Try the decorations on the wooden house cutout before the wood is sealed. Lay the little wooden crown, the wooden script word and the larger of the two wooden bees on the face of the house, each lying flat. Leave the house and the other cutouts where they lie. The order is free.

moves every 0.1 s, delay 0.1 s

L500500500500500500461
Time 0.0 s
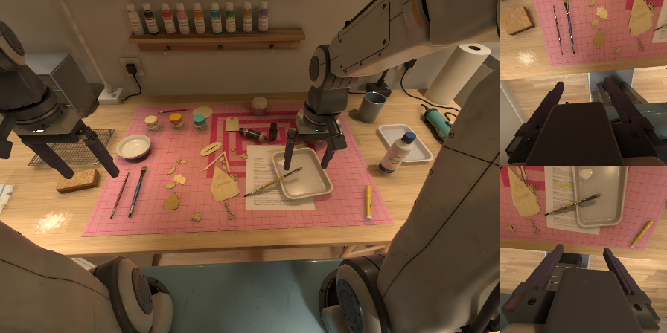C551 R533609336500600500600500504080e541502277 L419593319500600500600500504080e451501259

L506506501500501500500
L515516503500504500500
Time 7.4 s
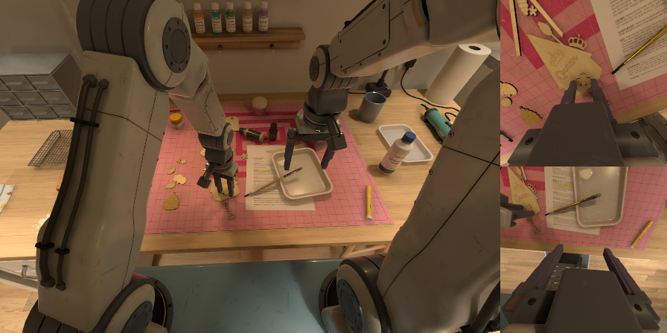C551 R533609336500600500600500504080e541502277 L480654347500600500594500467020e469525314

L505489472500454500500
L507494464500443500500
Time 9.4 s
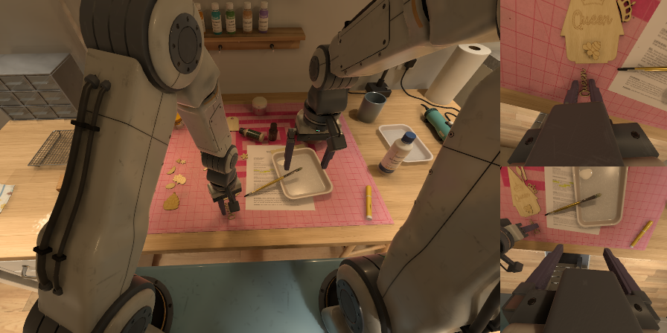C551 R533609336500600500600500504080e541502277 L482657332500600500590500544017e473524311

L500500500500500500497
hold
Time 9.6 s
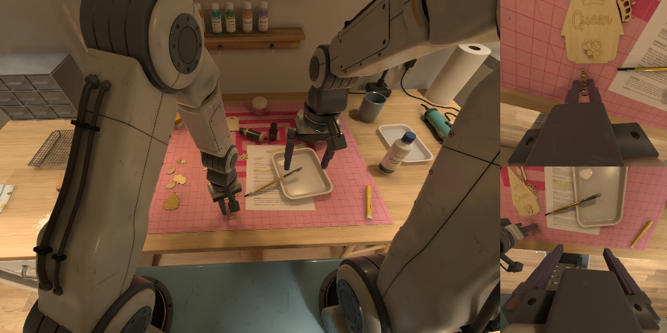C551 R533609336500600500600500504080e541502277 L482657332500600500590500544014e473524311

L500500500500500500497
hold
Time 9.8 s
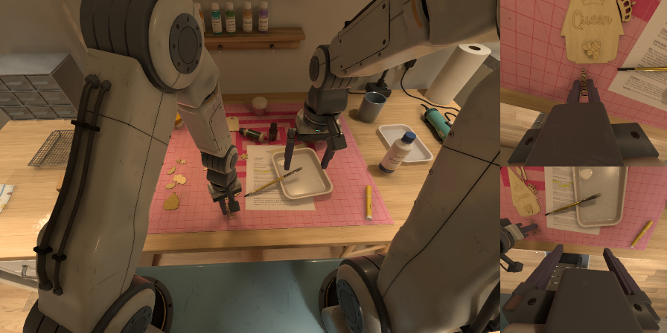C551 R533609336500600500600500504080e541502277 L482657332500600500590500544012e473524311

L500500500500500500497
hold
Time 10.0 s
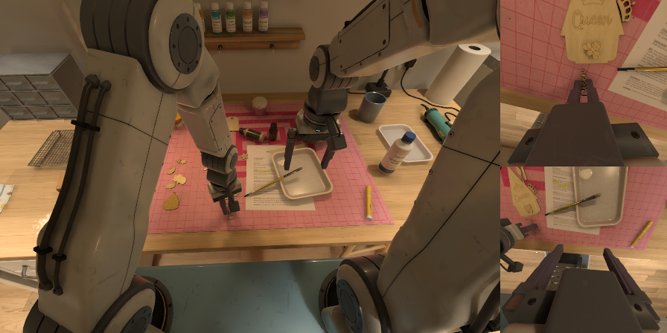C551 R533609336500600500600500504080e541502277 L482657332500600500590500544011e473524311

hold
hold
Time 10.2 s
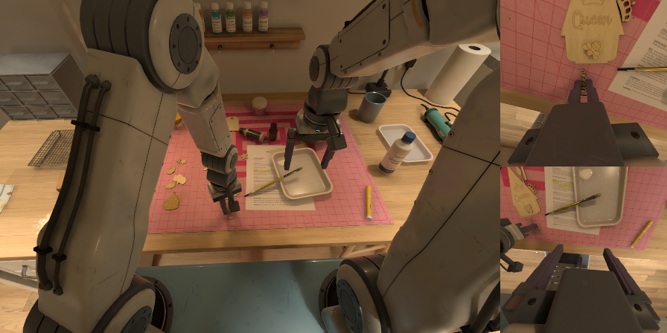C551 R533609336500600500600500504080e541502277 L482657332500600500590500544011e473524311

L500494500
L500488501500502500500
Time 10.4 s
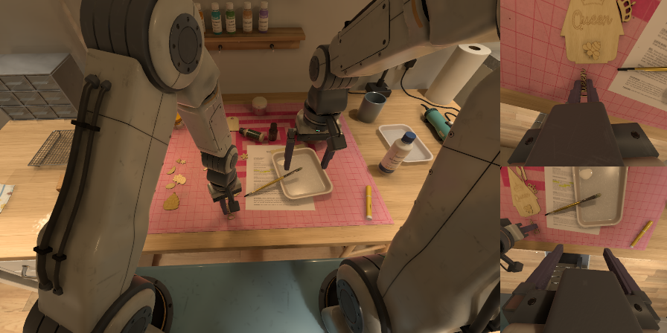C551 R533609336500600500600500504080e541502277 L482657332500600500590500544011e473524311

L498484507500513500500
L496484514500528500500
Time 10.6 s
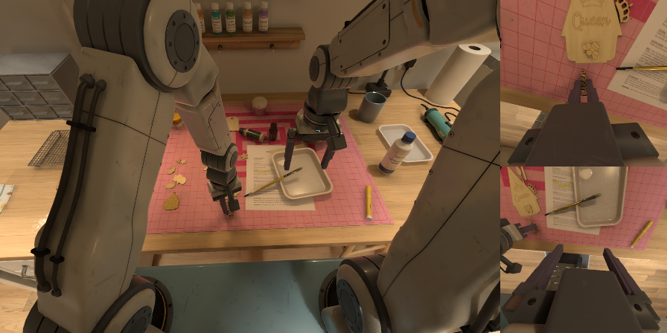C551 R533609336500600500600500504080e541502277 L482655332500600500590500543011e473523310

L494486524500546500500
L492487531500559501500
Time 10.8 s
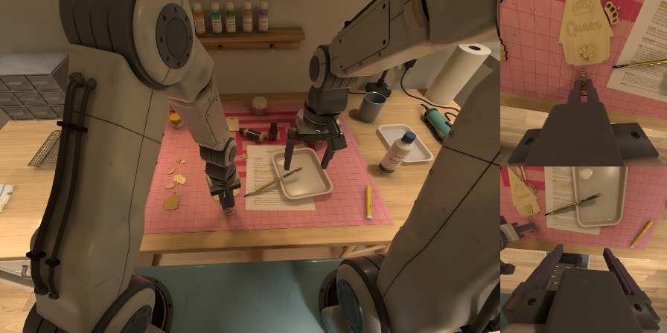C551 R533609336500600500600500504080e541502277 L482653335500600500596500528011e472521308

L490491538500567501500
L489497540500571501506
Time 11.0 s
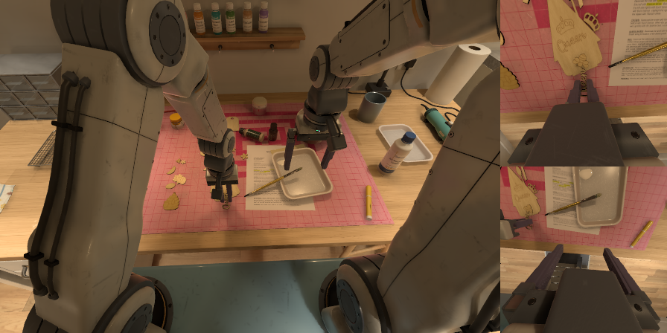C551 R533609336500600500600500504080e541502277 L481651340500600500600500496012e470521309

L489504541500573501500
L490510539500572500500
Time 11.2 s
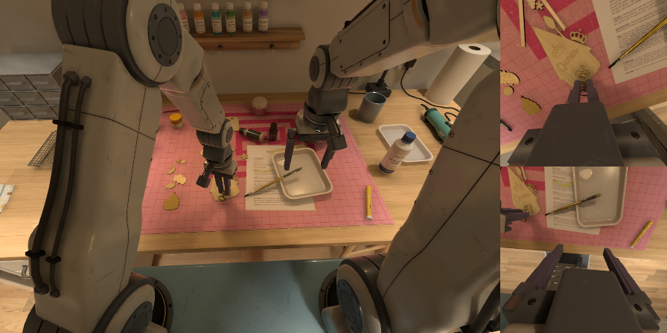C551 R533609336500600500600500504080e541502277 L479650346500600500591500459012e468522311

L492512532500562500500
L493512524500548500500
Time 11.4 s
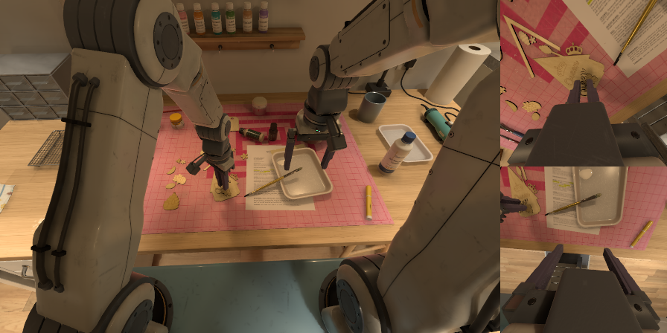C551 R533609336500600500600500504080e541502277 L477652352500600500569500428012e467525314

L496508514500530500500
L498505508
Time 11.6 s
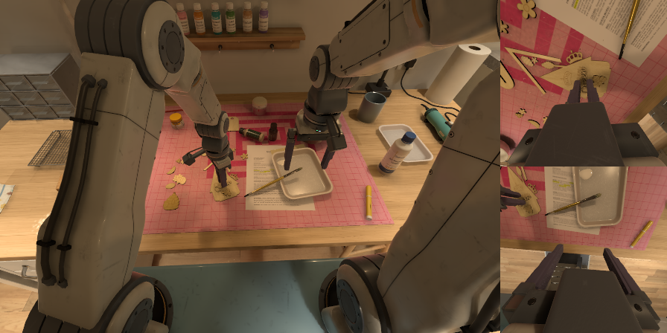C551 R533609336500600500600500504080e541502277 L476654356500600500548500412008e467528317

L499502503501506500497
hold
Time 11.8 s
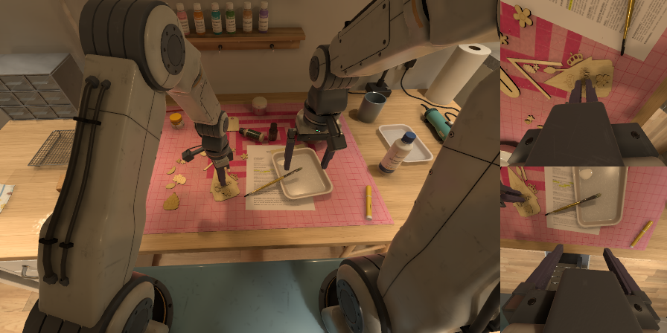C551 R533609336500600500600500504080e541502277 L476655357500600500541500409008e466529318

hold
L500499500500500500500
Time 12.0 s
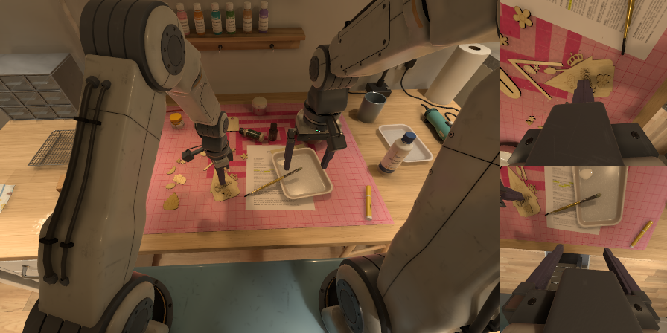C551 R533609336500600500600500504080e541502277 L476655357500600500540500408000e466529318

hold
L500500500
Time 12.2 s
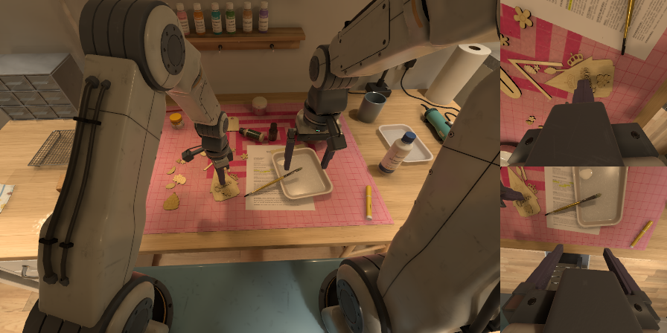C551 R533609336500600500600500504080e541502277 L476655357500600500540500408000e466529318

hold
L500500500500500500520
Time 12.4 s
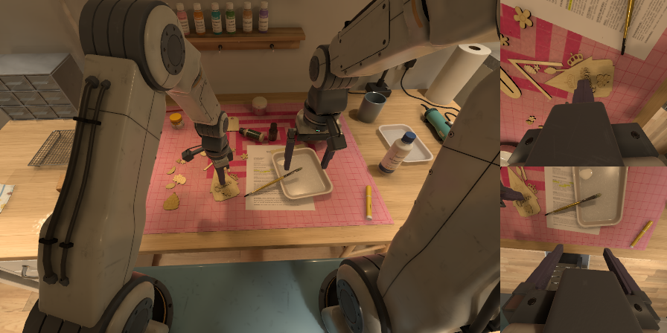C551 R533609336500600500600500504080e541502277 L476655357500600500540500408000e466529318

L504496500500499500500
L509490501500497500500
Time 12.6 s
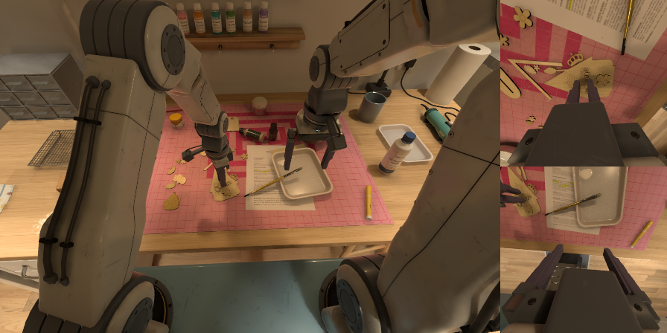C551 R533609336500600500600500504080e541502277 L476655357500600500540500408020e466529318

L515489501500496499500
L517492502500495499500
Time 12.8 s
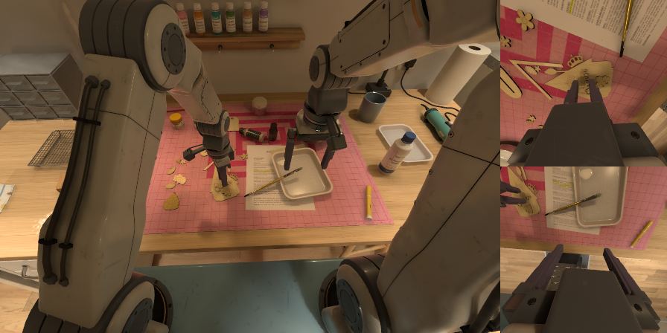C551 R533609336500600500600500504080e541502277 L478653357500600500542500409020e467529318

L515497501
L510499501500497500500
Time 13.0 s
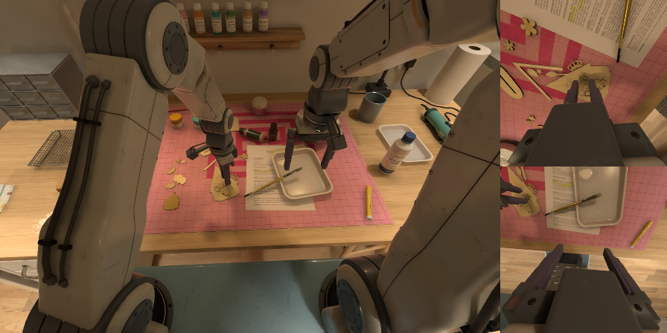C551 R533609336500600500600500504080e541502277 L481652358501600500544500410020e468528317

hold
hold
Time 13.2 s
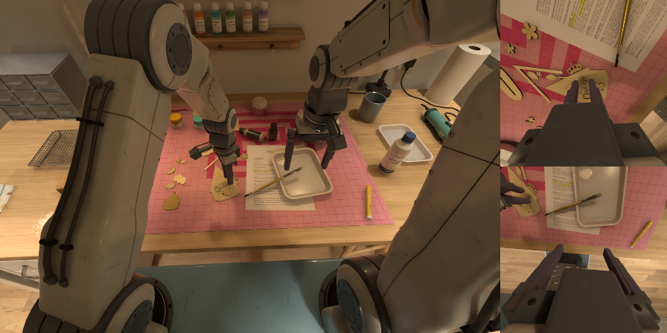C551 R533609336500600500600500504080e541502277 L482652358500600500545500411020e469528317

hold
hold
L500506500
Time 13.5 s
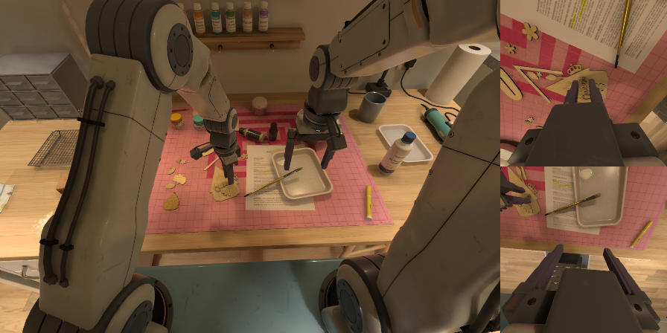C551 R533609336500600500600500504080e541502277 L482652358500600500546500411020e469528317

L500511499
L500514499
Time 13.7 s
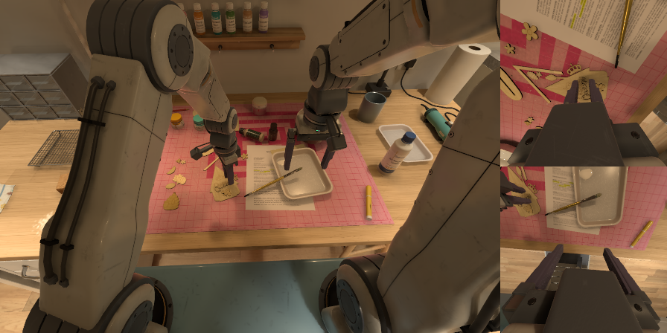C551 R533609336500600500600500504080e541502277 L482653358500600500546500411020e469529317

L500512500
L500507500
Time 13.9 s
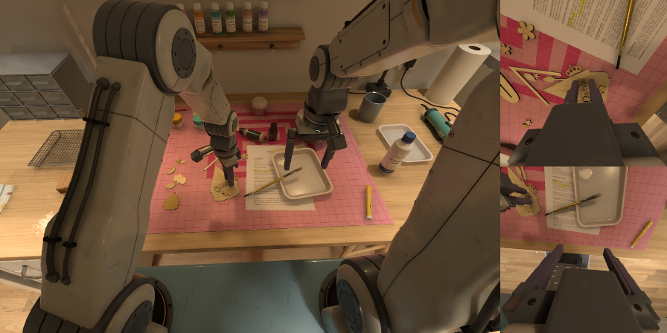C551 R533609336500600500600500504080e541502277 L482655358500600500546500411020e470530318

hold
hold
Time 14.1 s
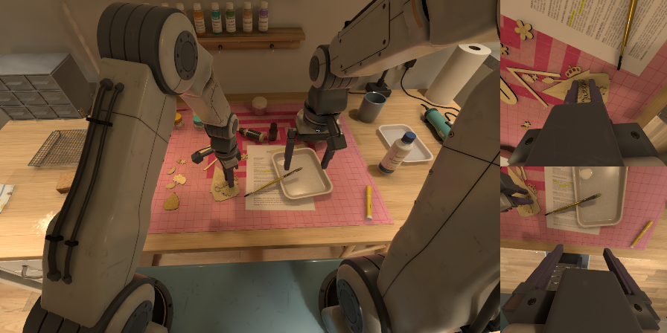C551 R533609336500600500600500504080e541502277 L482656358500600500546500411020e470531319

L500500500500501500497
hold
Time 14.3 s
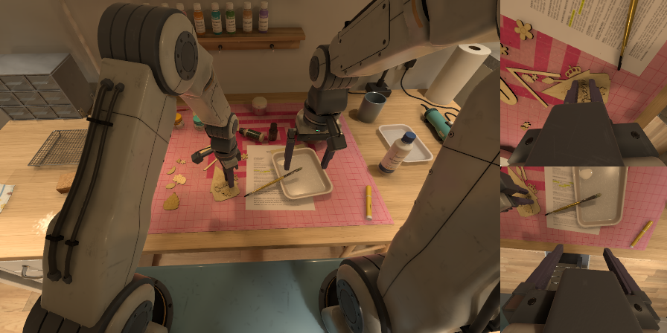C551 R533609336500600500600500504080e541502277 L482656358500600500546500411020e470531319

hold
L500500500500500500497
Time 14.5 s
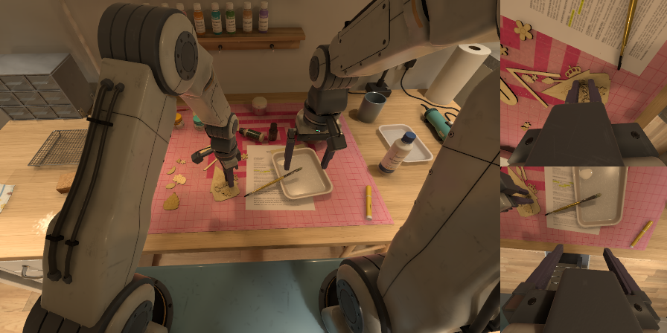C551 R533609336500600500600500504080e541502277 L482656358500600500545500411017e470531319

hold
L500500500500500500497
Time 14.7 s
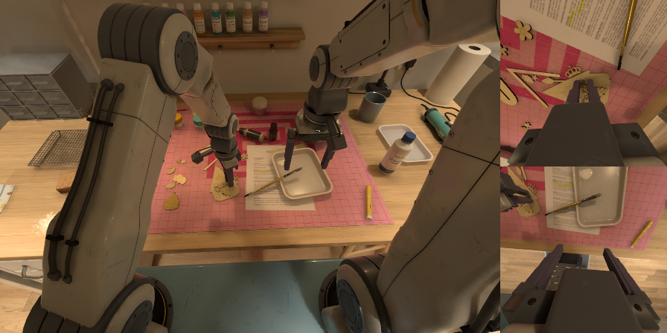C551 R533609336500600500600500504080e541502277 L482656358500600500545500411014e470531319

hold
L500500500500500500497
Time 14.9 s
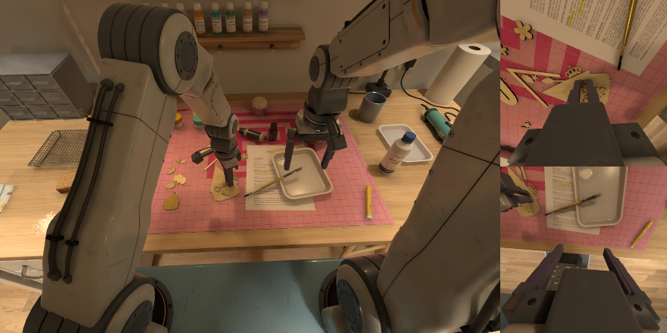C551 R533609336500600500600500504080e541502277 L482656358500600500545500411012e470531319

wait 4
L500496500
L500492500500501500500
L499489502500506500500
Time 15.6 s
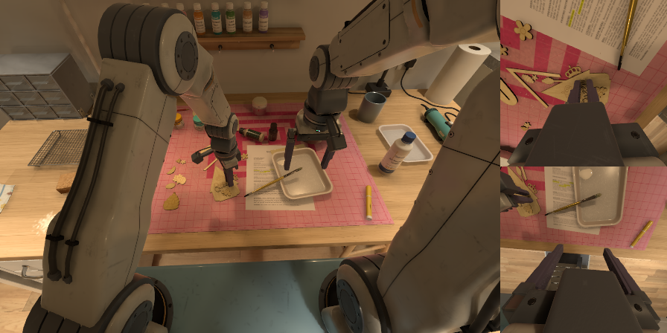C551 R533609336500600500600500504080e541502277 L482656358500600500545500411012e470531319

L498490503500512500500
L498497505500516500500
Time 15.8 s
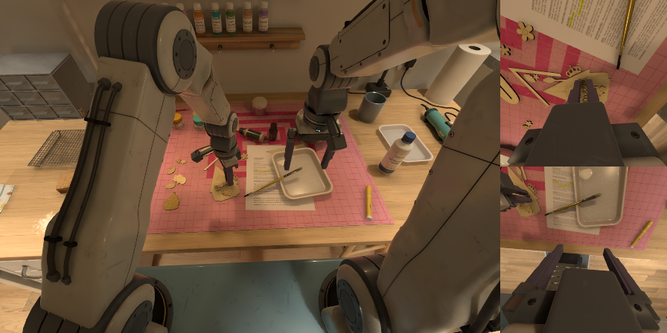C551 R533609336500600500600500504080e541502277 L482654358500600500542500409012e469530318

L499503504500515500500
L499506503500511500500
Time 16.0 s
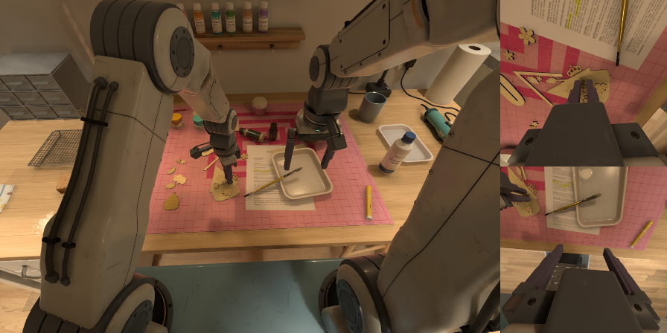C551 R533609336500600500600500504080e541502277 L482653359500600500536500407012e469529318

hold
hold
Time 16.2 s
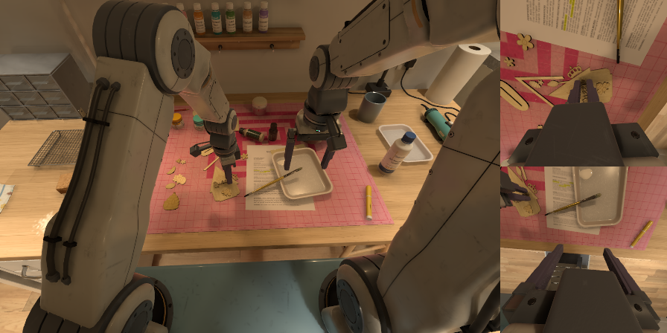C551 R533609336500600500600500504080e541502277 L482654359500600500529500404012e469530319

L500500500
hold
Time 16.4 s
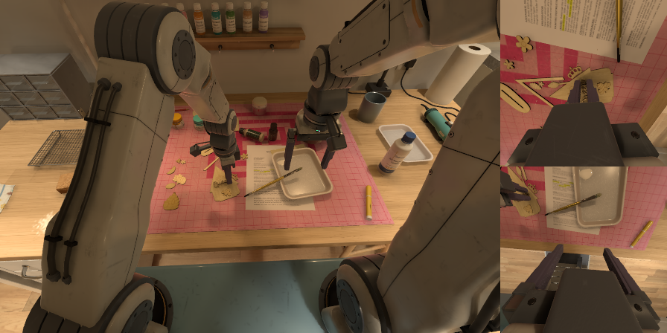C551 R533609336500600500600500504080e541502277 L481655359500600500527500404012e469531319

hold
L500502500
L500505501
hold
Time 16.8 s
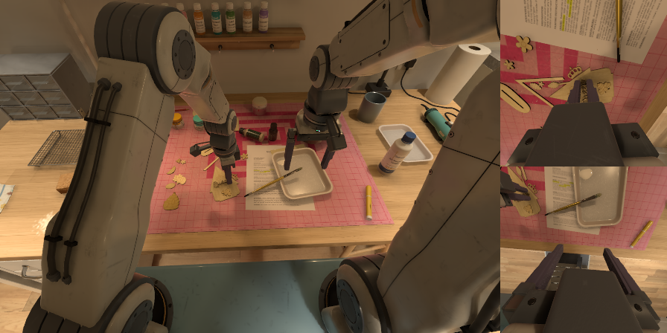C551 R533609336500600500600500504080e541502277 L481655359500600500527500404012e469531319

L500504501500500500507
hold
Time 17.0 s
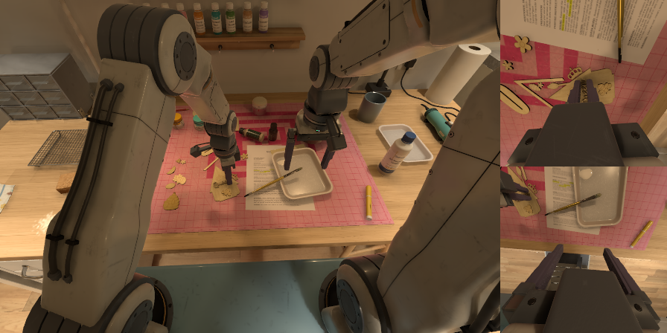C551 R533609336500600500600500504080e541502277 L481656359500600500527500404012e469531319

hold
hold
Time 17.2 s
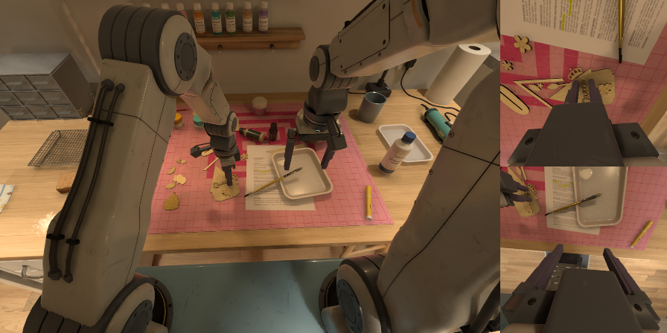C551 R533609336500600500600500504080e541502277 L481656360500600500527500404019e469532320

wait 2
L500494500
L501489500500499500495
L504486504500491500500
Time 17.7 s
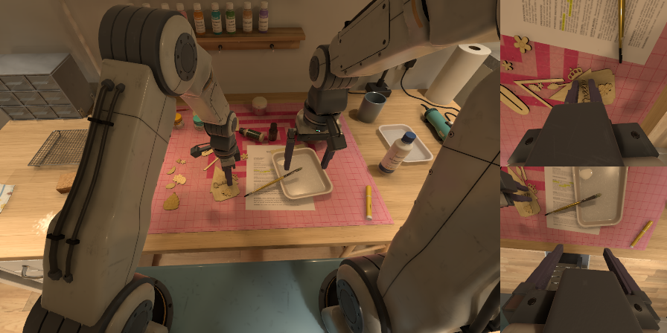C551 R533609336500600500600500504080e541502277 L481656360500600500527500404019e469532320

L508487509500481500500
L513491516500469500500
